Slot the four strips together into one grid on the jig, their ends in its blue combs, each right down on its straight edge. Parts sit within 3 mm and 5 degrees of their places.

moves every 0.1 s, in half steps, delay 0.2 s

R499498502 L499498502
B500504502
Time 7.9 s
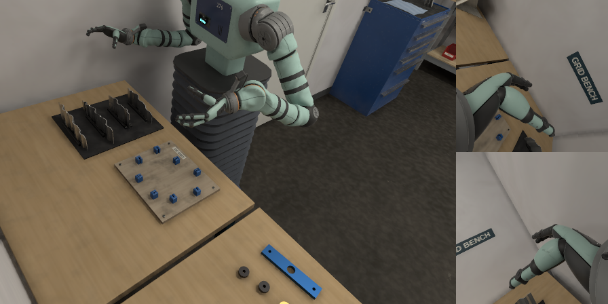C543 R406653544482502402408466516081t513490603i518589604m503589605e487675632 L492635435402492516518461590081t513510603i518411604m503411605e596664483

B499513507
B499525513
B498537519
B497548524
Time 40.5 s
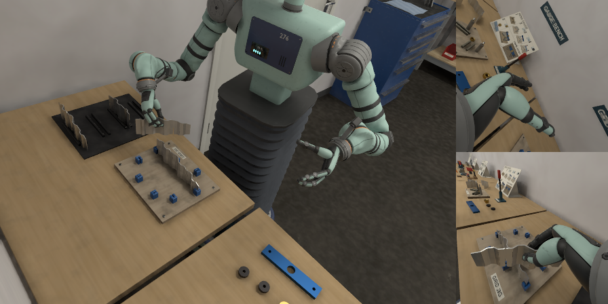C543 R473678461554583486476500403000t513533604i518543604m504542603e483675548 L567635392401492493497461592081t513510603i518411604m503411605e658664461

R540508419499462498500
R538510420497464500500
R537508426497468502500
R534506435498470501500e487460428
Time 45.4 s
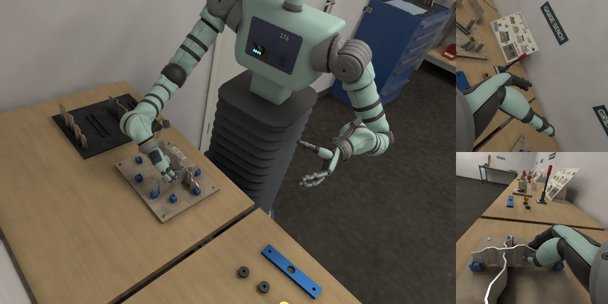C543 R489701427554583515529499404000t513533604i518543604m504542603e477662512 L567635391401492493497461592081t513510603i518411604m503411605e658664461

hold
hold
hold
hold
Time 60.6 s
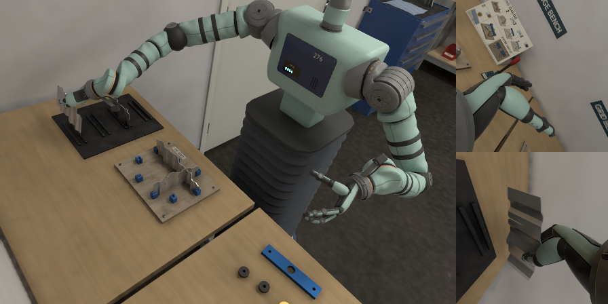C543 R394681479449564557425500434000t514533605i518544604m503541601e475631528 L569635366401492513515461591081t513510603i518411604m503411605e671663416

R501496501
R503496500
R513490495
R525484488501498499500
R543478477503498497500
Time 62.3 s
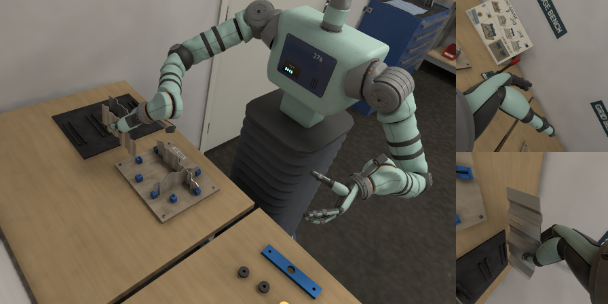C543 R445675449451559564428514432000t514533605i518544604m503541601e482643513 L569635366401492513515461591081t513510603i518411604m503411605e671664416

R588510448507500498500
R581512453508500497500e553522440
R573512459506498497500e547514448
R553508472503498497500e537510466
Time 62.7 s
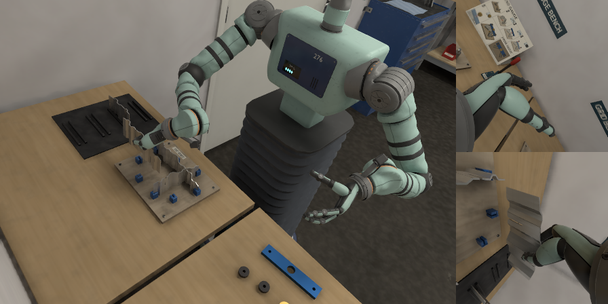C543 R464677438452557567429520432000t514533605i518544604m503541601e493651499 L569635366401492513515461591081t513510603i518411604m503411605e671664416

R533504484e523506478
R515500495
R504498501500500500500
hold
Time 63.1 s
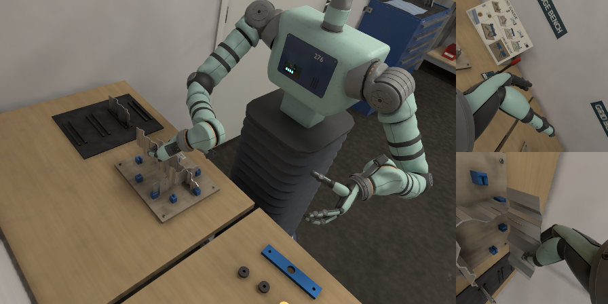C543 R474679432453556568430522432000t514533605i518544604m503541601e501653491 L569635365401492513515461591081t513510603i518411604m503411605e671664416

hold
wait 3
R499498504
hold
hold
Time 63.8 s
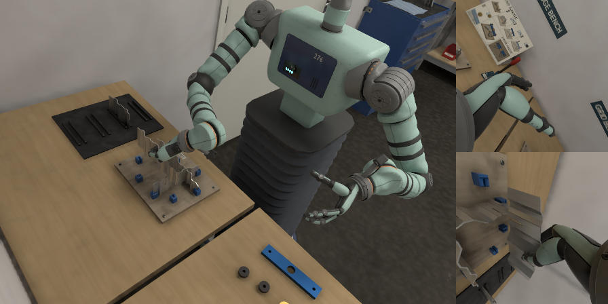C543 R474679432453556568430522432000t514533605i518544604m503541601e501654490 L569635365401492513515461591081t513510603i518411604m503411605e671664416

hold
R500504503
R499514501501502499500
R499520501
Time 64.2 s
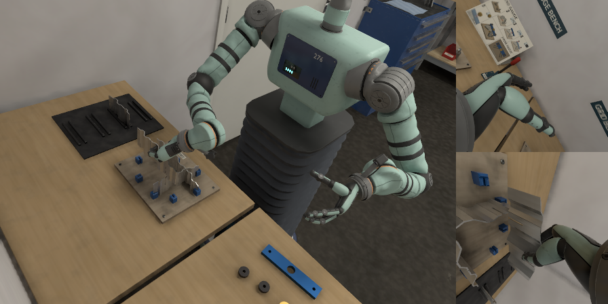C543 R474680432453556568430522432000t514533605i518544604m503541601e501654491 L569635366401492513515461591081t513510603i518411604m503411605e671664416

R500524503
R499526504499500499500
R500526503
R500522503
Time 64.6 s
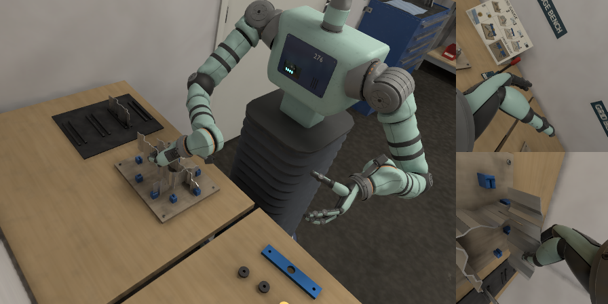C543 R474685432454556569429524433000t514533605i518544604m503541601e501653490 L569635365401492513515461591081t513510603i518411604m503411605e671664416

R503516503
R500508503
R500500503
hold
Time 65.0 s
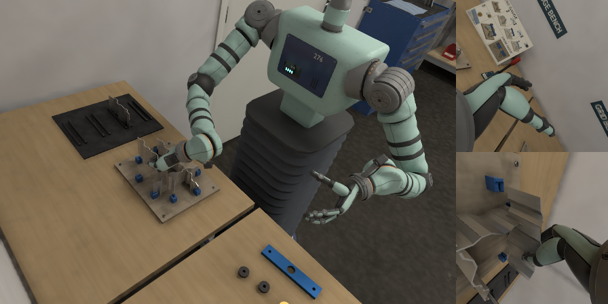C543 R474690432454556569429524433000t514533605i518544604m503541601e502654490 L569635366401492513515461591081t513510603i518411604m503411605e671664416

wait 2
R500500503
R502504504500498500500
R503506503
R501506501
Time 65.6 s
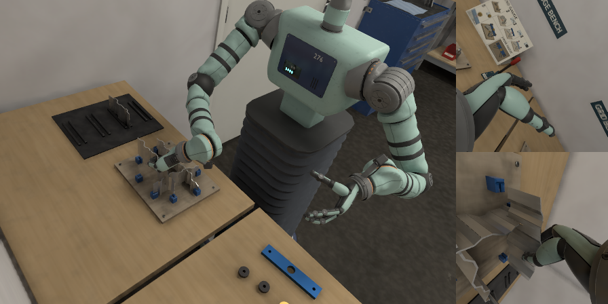C543 R474691432454556569429524433000t514533605i518544604m503541601e501654490 L569635366401492513515461591081t513510603i518411604m503411605e671664416

R500506503499500499500
R500506503
R500504503497500497500
R499502504496500499500
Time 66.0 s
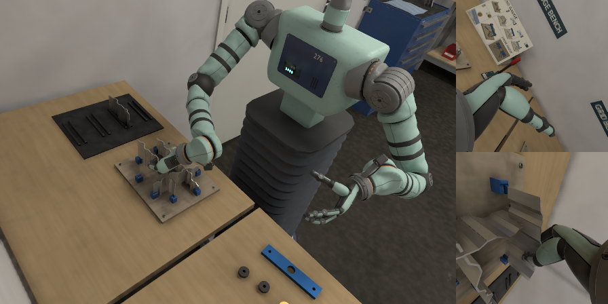C543 R474693432453557568430524432000t514533605i518544604m503541601e501654491 L569635365401492513515461591081t513510603i518411604m503411605e671664416

R499504504496500499500
R499502504497500497500
R497500506
R497500506
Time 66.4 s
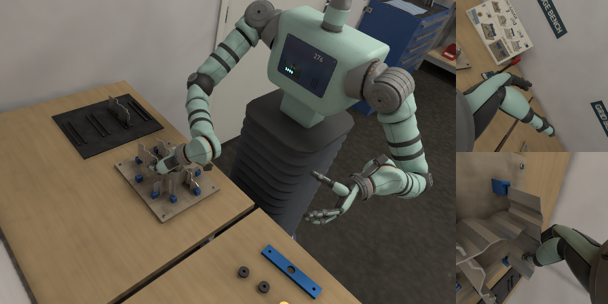C543 R474694432454559567430523432000t514533605i518544604m503541601e501654492 L569635366401492513515461591081t513510603i518411604m503411605e671664416

R500502503501500501500
R501504501503500503500
R501506501
R501508501501500501500
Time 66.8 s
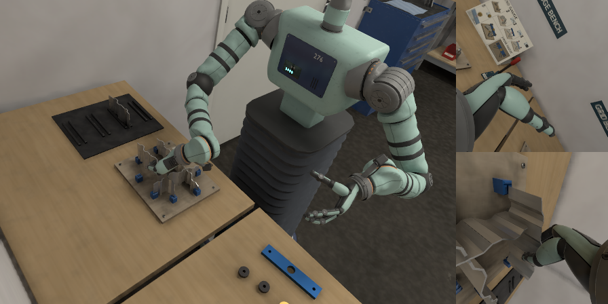C543 R474695432455559567431523432000t514533605i518544604m503541601e501654492 L569635366401492513515461591081t513510603i518411604m503411605e671664416

R501508501501500501500e501494493
R501508501501500501500e501494493
R501508501501500501500e504496493
R501510501
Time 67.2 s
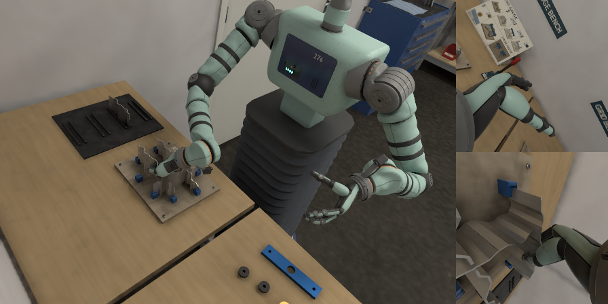C543 R474697432454557568430524433000t514533605i518544604m503541601e502654491 L569635365401492513515461591081t513510603i518411604m503411605e671664416

R501508501
R500506503
R500502503
hold
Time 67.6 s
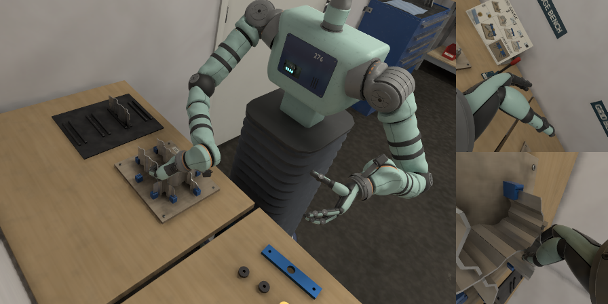C543 R474700432453556568430524433000t514533605i518544604m503541601e502653489 L569635365401492513515461591081t513510603i518411604m503411605e671663416

hold
R500498503t500514494i499493497
R500494503t500506498i500497499m500498499
R500482503t500499500i500501500m500501500
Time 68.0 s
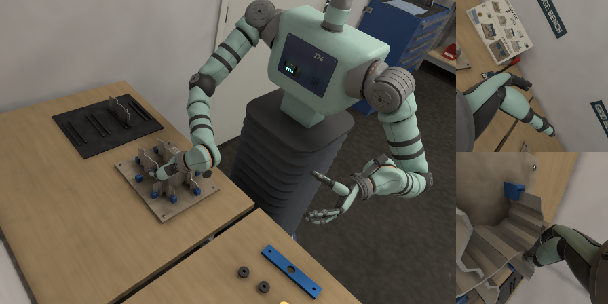C543 R474700432453556568430524433000t514533605i518543604m503541601e503653489 L569635366401492513515461591081t513510603i518411604m503411605e671663416

R500466506t500499500
R498448511497500500500t500499500i500502500m500502500
R491440519493502496500t500498500i500502500m500503500
R479452535488504489500t500495500i500504500m500505501
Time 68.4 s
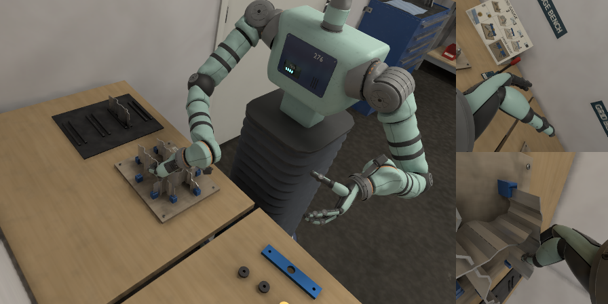C543 R474695432453557568430524433000t514531605i518545605m503542601e502654490 L569635365401492513515461591081t513510603i518411604m503411605e671663416

R468470550482506484500t499490500i500511501m500513503e462502560
R460482558478506480500t499487500i500514501m500517503
R458492564475506477500i500512501
R458494567475506477500m500507501
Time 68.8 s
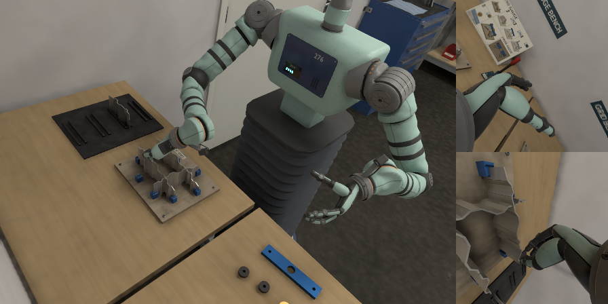C543 R469687440461568562430522432015t514525605i518553605m503551603e496655500 L569635366401492513515461591081t513510603i518411604m503411605e671663416

R459494566475506477500i500503500m500503501
R459496566472508477500
R458496567472508477500
R458496567474506479500
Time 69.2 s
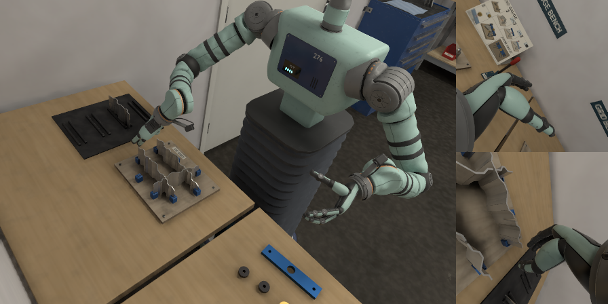C543 R460687453477585548432521430032t513517605i518562606m503562605e488654519 L569635366401492513515461591081t513510603i518411604m503411605e671664416

R458496567474506479500
R459496566472506477500
R459496566471506479500
R458496567472506480500
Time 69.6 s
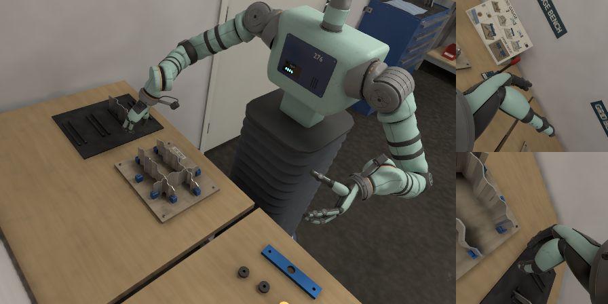C543 R452687467495595530431518429033t513517605i518562606m503562605e486650540 L569635366401492513515461591081t513510603i518411604m503411605e671664416

R459498566472506480500
R460498567471506481500
R459498566471506481500
R459498566471506481500
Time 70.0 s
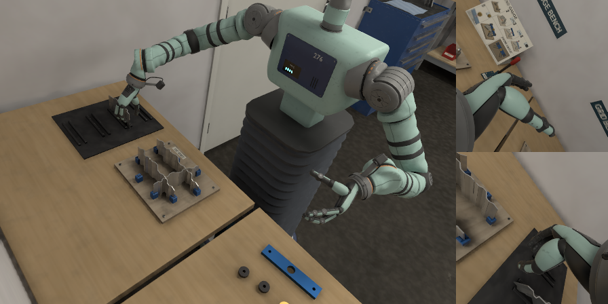C543 R443687480511599508431514429033t513516605i518562606m503562605e489647556 L569635366401492513515461591081t513510603i518411604m503411605e671664416

R459498566471508481500
R459498566470508483500
R462500565470506483500
R462502565470506483500
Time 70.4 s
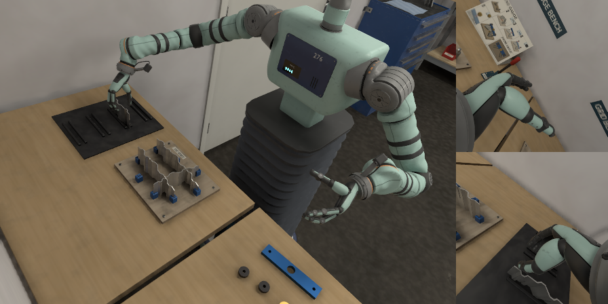C543 R434687494525596485429508430033t513516605i518562606m503562605e493645565 L569635366401492513515461591081t513510603i518411604m503411605e671664416

R463502561472506483500
R468510550477504487500
R478518536484504491500
R490518520491502495500
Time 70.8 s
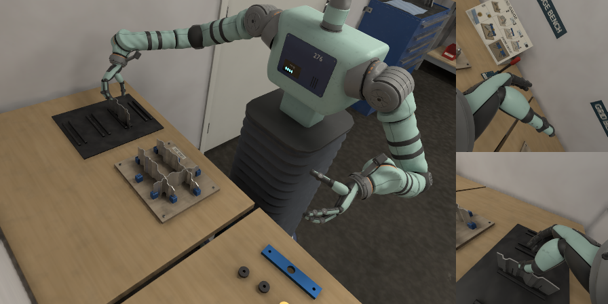C543 R425688507536586463427502432033t513516605i518562606m503562605e494646566 L569635366401492513515461591081t513510603i518411604m503411605e671664416

R498516509
hold
R503500500
R503498500500502500500
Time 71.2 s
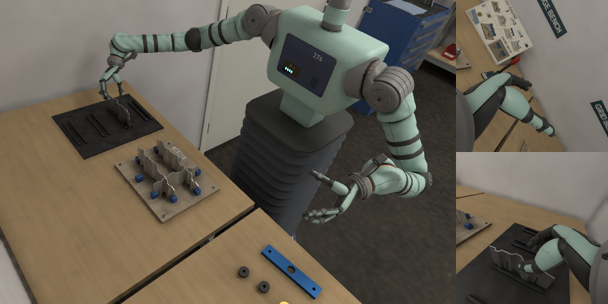C543 R423692511539582457426500433033t513516605i518562606m503562605e492647562 L568635366401492513515461591081t513510603i518411604m503411605e671664416

hold
R501496499500500500500
R501498499t500505500i500496500m500497500
R504506496t500510500i500491500m500491500
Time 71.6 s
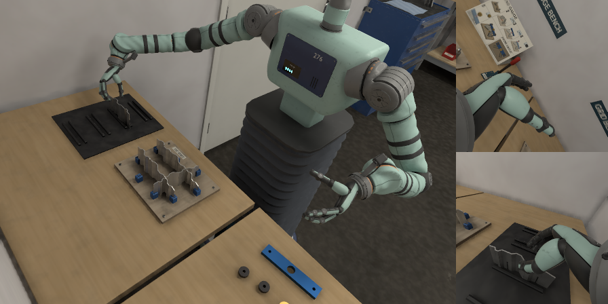C543 R423692511538582457425500433033t513516605i518562606m503562605e492648562 L569635366401492513515461591081t513510603i518411604m503411605e671664416

R508516491t499507500i500489500m500489500
R511528488t499506500i500494500m500495500
R512538487t500502499
R511532488t501507498i500496498m500498499
